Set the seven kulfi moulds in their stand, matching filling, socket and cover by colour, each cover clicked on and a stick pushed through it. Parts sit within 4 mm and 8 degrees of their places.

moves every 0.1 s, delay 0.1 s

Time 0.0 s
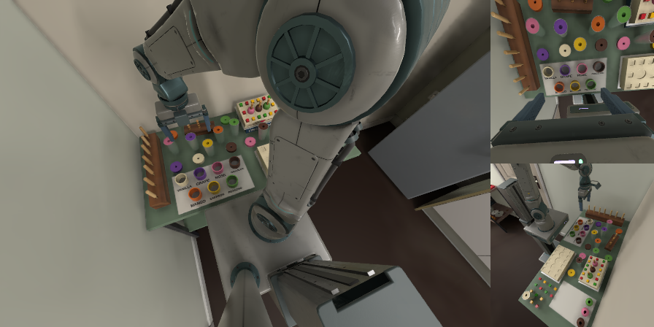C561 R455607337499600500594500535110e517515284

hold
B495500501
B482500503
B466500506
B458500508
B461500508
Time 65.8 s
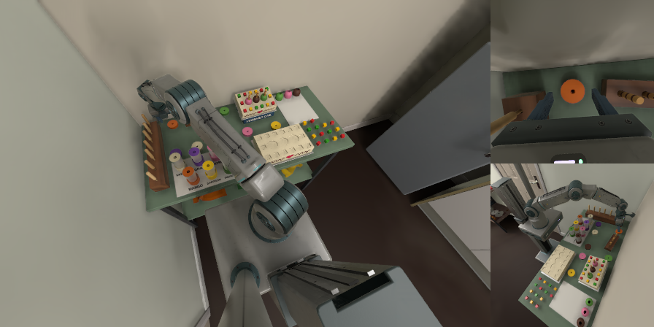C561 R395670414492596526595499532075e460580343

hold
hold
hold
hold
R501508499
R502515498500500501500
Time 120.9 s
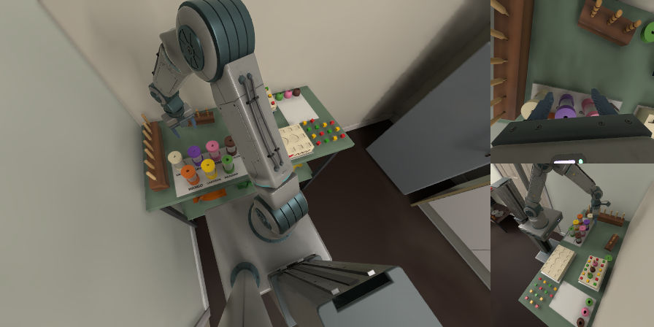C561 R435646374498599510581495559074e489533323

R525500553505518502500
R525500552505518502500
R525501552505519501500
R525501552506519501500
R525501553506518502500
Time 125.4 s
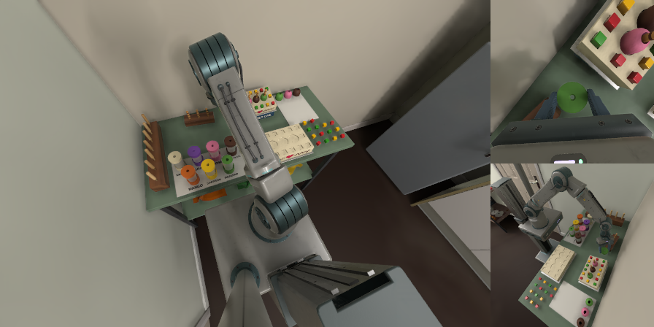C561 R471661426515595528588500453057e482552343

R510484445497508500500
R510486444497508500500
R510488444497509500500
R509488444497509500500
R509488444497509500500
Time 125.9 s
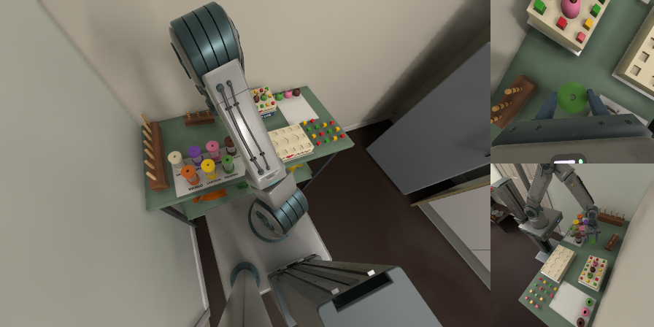C561 R476653397518596521580498440057e484536324

R510488444497509500500
R510489444497508500500
R509491444497508499500
R509495446498508499500
R508500451498508500500
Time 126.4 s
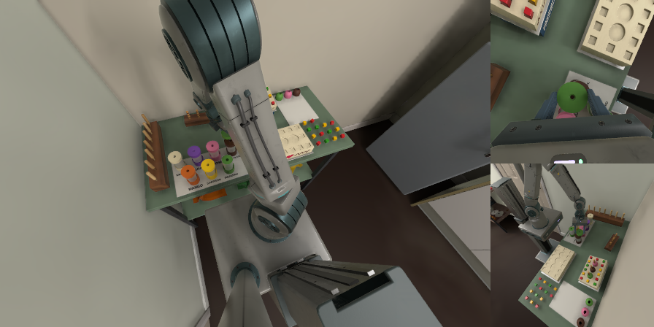C561 R481647367521597513570495429057e491524306

R506506465498506500500
R503510481498504500500
R501508493
hold
hold
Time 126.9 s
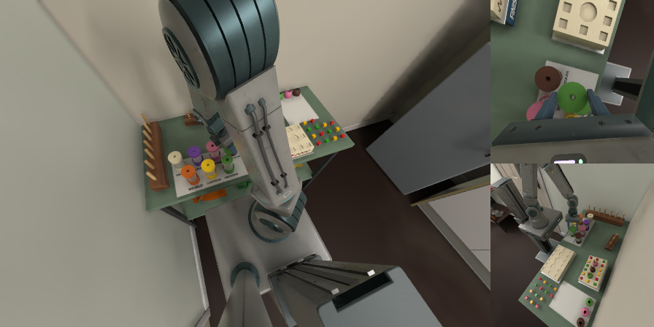C561 R484649352522597509563493422057e494521299

hold
hold
R498505493
R496509486
R494512481
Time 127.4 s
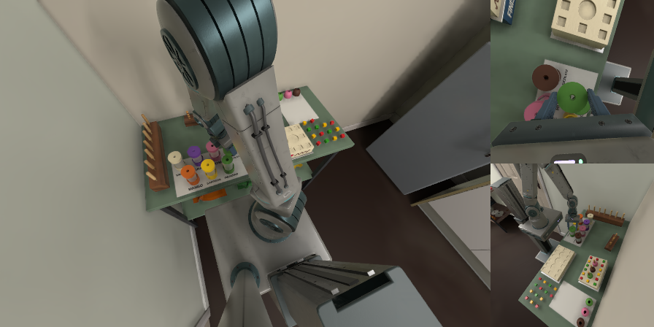C561 R483651350522597509563493423057e493522299

R493512481
R494509484
R496505489501500500500
R498504494507500497500
R499503498513500495500
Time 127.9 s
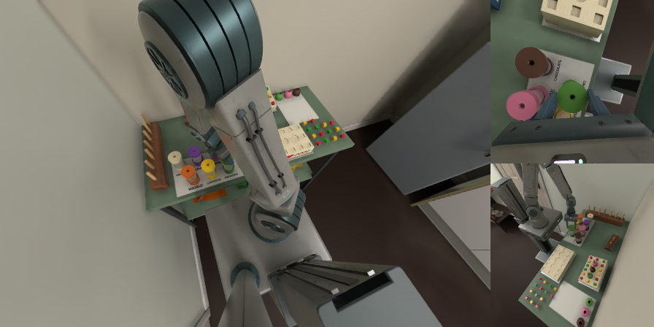C561 R480655342522597510563494422057e489523297

R499504500510500496500
R500505501
R501506503
R500504501500500500510
R500502500
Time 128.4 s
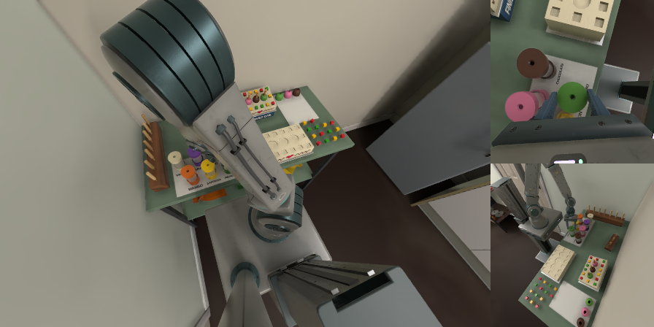C561 R480658342527594521562499422062e482525293

R501500501
R501489501
R500481500
R502484501
R505494504
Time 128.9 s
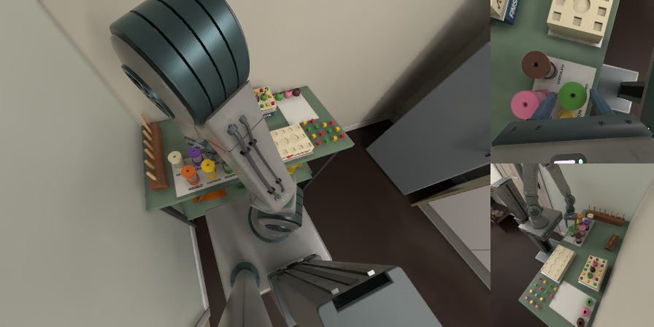C561 R480653342527594521563500422067e486523291

hold
R501500501
hold
R500500500500500500469
hold
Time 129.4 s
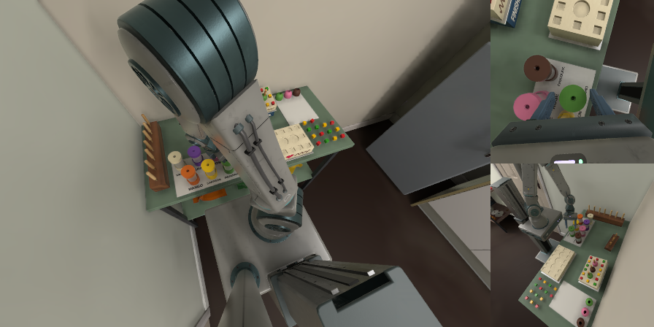C561 R481653343527594521563500422067e488522291

hold
hold
R500502500
R500507500
R501511500
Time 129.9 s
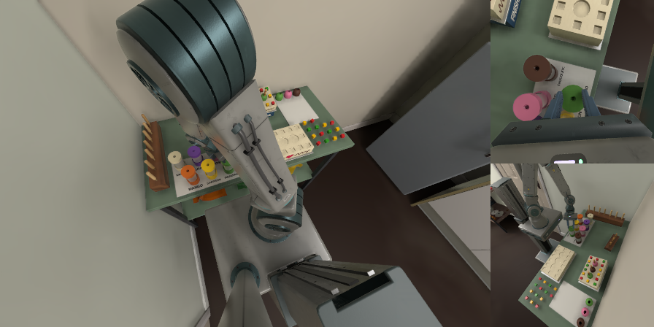C561 R481653343527594521563500422036e487522291

R501514501
R502513501
R502513501
hold
hold
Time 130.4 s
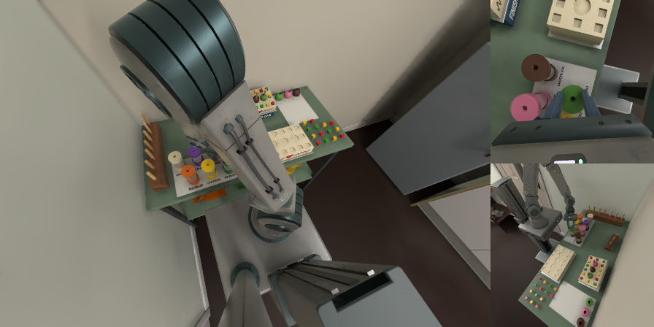C561 R481655344527594522562500422036e485523293

R502504501
R500495502499499500500
R487486506498495501500
R472481509497490501497
R459484513496487501497
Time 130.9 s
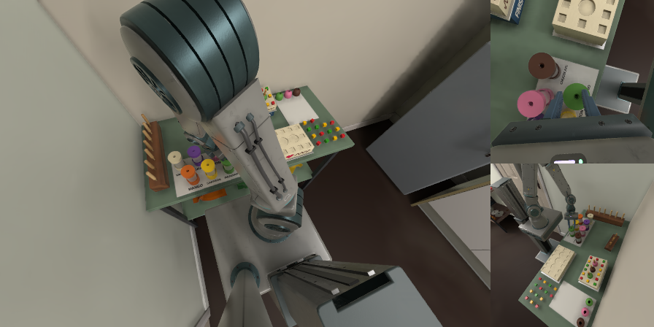C561 R478651345525595521566499425036e488522292

R451490515495485502500
R447494517494484502500
R447496517495484502500
R446497517495485502500
R447497516495485502500
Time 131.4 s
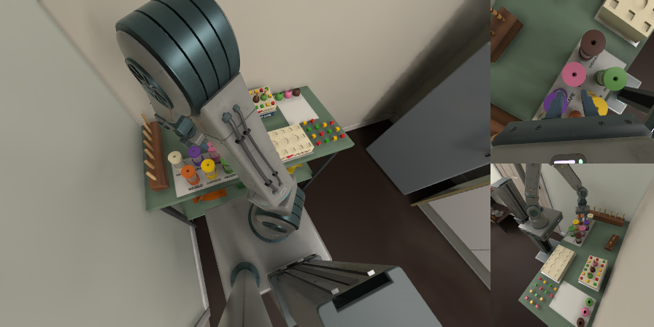C561 R451647353517597518584496447033e483525297

R447497516495484503500
R447498516495484503500
R447498516495484503500
R447498516495484502500
R447497516495485502500
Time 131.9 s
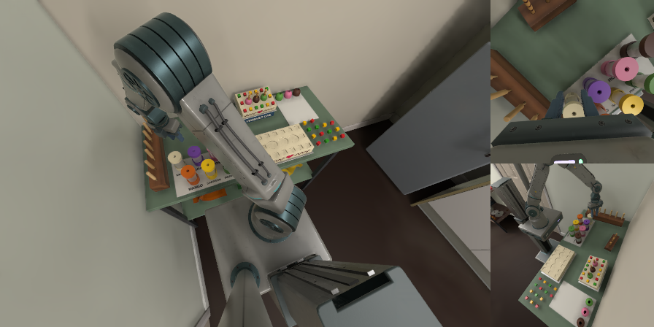C561 R423645362508599512596495474033e473534307

R447497516495485502500
R448497516495484503500
R448497516495484503500
R450497516495485503500
R454498514495487502500
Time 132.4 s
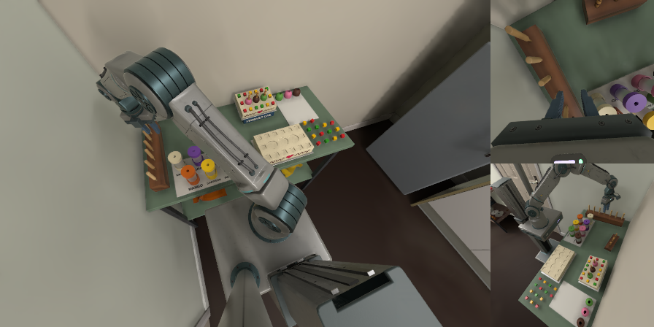C561 R395643370503600504600497502033e462549319

R466498510497490502500
R478499506498494502500
R490498503
hold
R500499501501500500500
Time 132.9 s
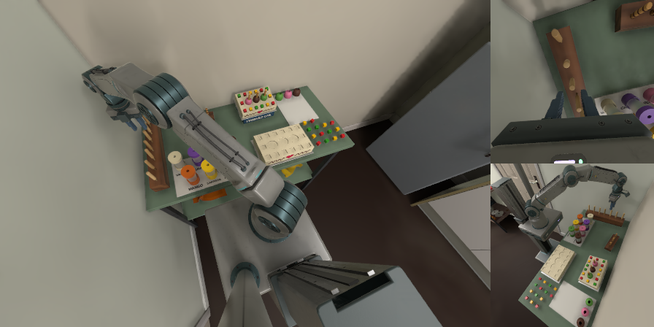C561 R382643374500600499599500515033e454565327

R500500500
hold
hold
hold
R500509502
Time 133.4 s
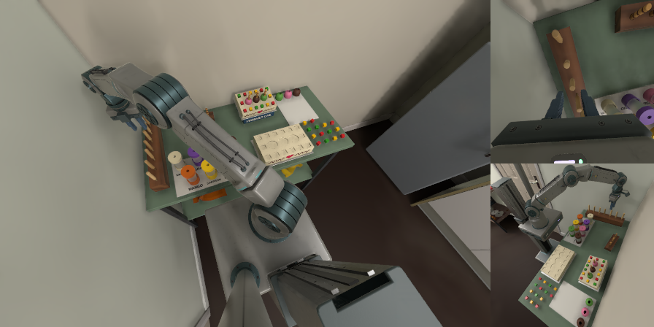C561 R382643374500600500599500515033e454565326

R499520503
R500528503
R500528501
R500521500
R500513500
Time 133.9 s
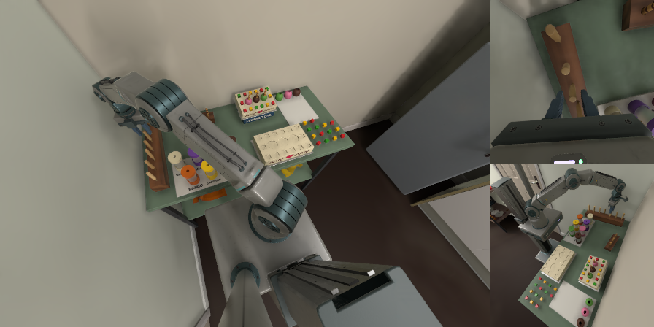C561 R382654375500600500599500515033e452569328

R500506500
hold
hold
R500500500499500500475
hold
